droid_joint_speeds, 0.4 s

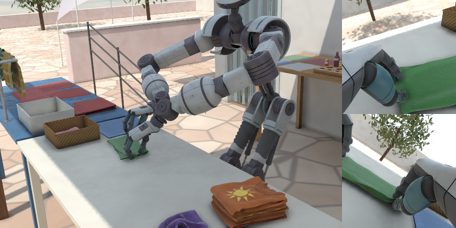R joints 86 45 -94 116 -14 -72 98, 743 -104 36, 55 0 -84, 84 -1 55, 0, tips 21 45 154, 30 65 156, 5 63 154. L joints 111 44 -112 94 44 -31 86, 828 125 26, 4 -34 -94, -100 1 -5, 29, tips 22 -34 154, 30 -83 155, 6 -84 154. Torso joints 453. Base. Camera 1583 1714 747, -49 -82 -30, -85 53 -5

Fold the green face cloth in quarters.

[0.00, 0.00, 0.00, 0.00, 0.00, 0.00, 0.00, 1.00, 0.000, 0.000, 0.000, 0.000, 0.000, 0.000, 0.000, 0.000, 0.000, -0.01, 0.01, 0.01, 0.02, -0.01, -0.01, 0.01, 0.86, 0.000, -0.010, 0.001, 0.000, 0.015, 0.000, 0.000, 0.013, 0.000, 0.000, 0.000, 0.000, 0.000]
